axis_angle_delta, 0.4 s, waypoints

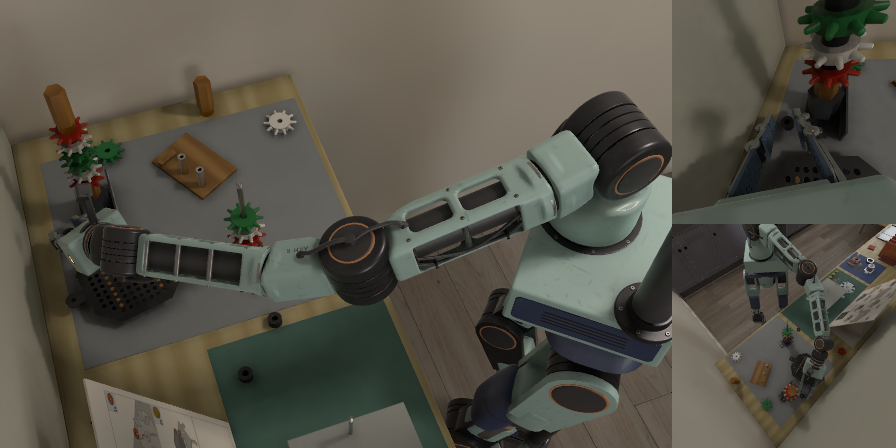R 822 198 837, 70 -31 -64, -41 -91 0, 32. Base. Camera 89 828 2111, 21 -52 -83, -93 -37 0

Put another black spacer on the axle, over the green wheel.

position: 0.4 -0.2 -0.5; rotation: 0.55 -0.37 0.75 0.3
